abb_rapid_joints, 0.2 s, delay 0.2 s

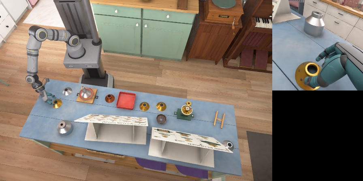R joints 43 40 13 102 60 40 -78, 497 -108 41, -5 46 -88, 99 11 0, 30, tips 13 10 104, 13 68 105, 5 36 62. Torso joints 517. Base. Camera 1094 510 1203, -51 0 -86, 1 100 -1
MoveAbsJ [42.6,40.3,12.9,101.8,59.8,40.0,-78.4], vmax, fine, tool0;
g_MoveTo 29.6;
Set_thumb [12.6,10.2,104.5];
Set_index [12.8,68.4,105.3];
Set_middle [5.3,36.4,62.1];
Set_torso [517.5];
Set_base [0.0,0.0,0.0];

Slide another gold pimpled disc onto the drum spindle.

MoveAbsJ [42.6,42.8,13.5,101.1,61.0,38.2,-80.5], vmax, fine, tool0;
Set_thumb [12.6,9.9,104.5];
Set_index [12.9,67.8,105.3];
Set_middle [5.3,36.5,61.4];
